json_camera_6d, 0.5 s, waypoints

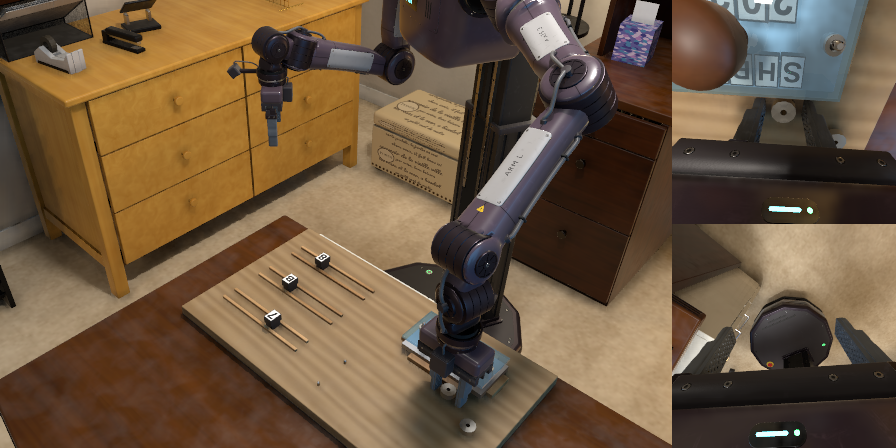R -146 -228 1582, -1 80 60, -1 -60 80, 110. L 184 271 1080, -1 80 60, 71 42 -56, 40. Base. Camera 1656, 1 -80 -60
{"right": {"position": [-0.146, -0.228, 1.582], "rotation": [-1.000, -0.001, -0.013, -0.009, -0.598, 0.802], "gripper": 0.110}, "left": {"position": [0.184, 0.271, 1.080], "rotation": [0.701, -0.425, 0.573, 0.713, 0.425, -0.557], "gripper": 0.040}, "base": [0.000, 0.000, 0.000]}

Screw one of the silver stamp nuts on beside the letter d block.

{"right": {"position": [-0.146, -0.228, 1.582], "rotation": [-1.000, 0.002, -0.015, -0.014, -0.597, 0.802], "gripper": 0.110}, "left": {"position": [0.184, 0.265, 1.076], "rotation": [0.700, -0.424, 0.574, 0.714, 0.424, -0.557], "gripper": 0.016}, "base": [0.000, 0.000, 0.000]}
